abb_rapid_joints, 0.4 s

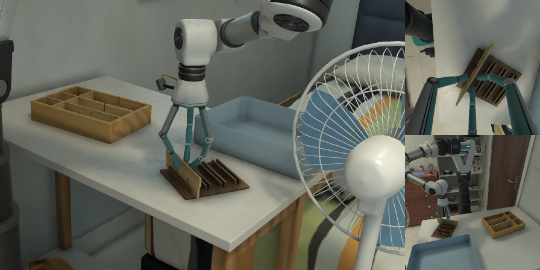R joints 50 75 -82 117 -114 68 -94, 323 -309 64, 0 0 -100, 77 -64 0, 25, tips 0 -19 200, 16 9 200, -16 9 199. Torso joints 473. Camera -721 -772 606, 86 35 -38, 40 -91 7
MoveAbsJ [49.9,74.8,-81.6,117.3,-114.4,68.3,-94.0], vmax, fine, tool0;
g_MoveTo 24.9;
Set_thumb [0.0,-19.3,199.6];
Set_index [16.2,9.4,199.6];
Set_middle [-16.0,9.2,199.3];
Set_torso [473.1];

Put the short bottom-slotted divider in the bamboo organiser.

MoveAbsJ [49.3,74.4,-81.9,116.5,-115.1,67.5,-94.0], vmax, fine, tool0;
Set_index [16.2,9.5,200.0];
Set_middle [-16.3,9.4,199.4];
